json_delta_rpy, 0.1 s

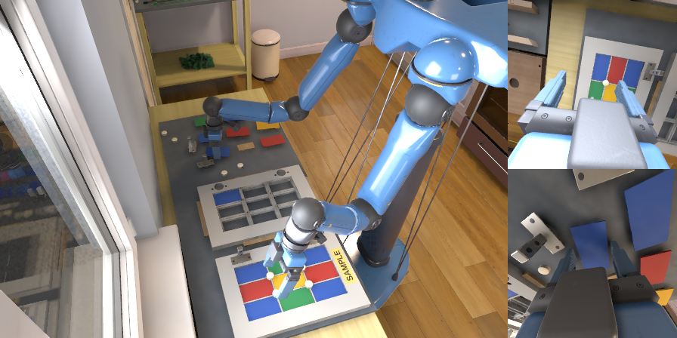R 551 -316 34, 0 0 -100, -26 -97 0, 66. L 528 397 219, 37 14 -92, 3 -99 -14, 94. Base. Camera 701 870 1152, -17 -67 -72, -96 26 -1

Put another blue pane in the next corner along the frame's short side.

{"right": {"position": {"x": 0.2, "y": -0.2, "z": -0.8}, "grip": 0.28}}
